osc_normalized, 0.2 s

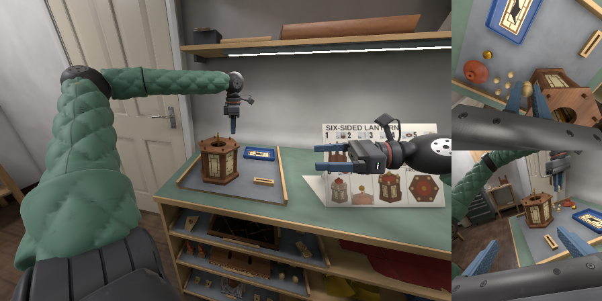R 583 148 217, -30 92 -26, 95 31 0, 110. L 647 540 191, 1 0 -100, -69 -72 -1, 19. Base. Camera 126 69 419, 64 64 -43, 71 -71 0

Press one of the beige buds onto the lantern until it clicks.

[0.000, 0.000, 0.000, 0.000, 0.000, 0.000, -0.99, -0.171, -0.180, 0.140, 0.000, 0.000, 0.000, 1.00, 0.000, 0.000, 0.000]
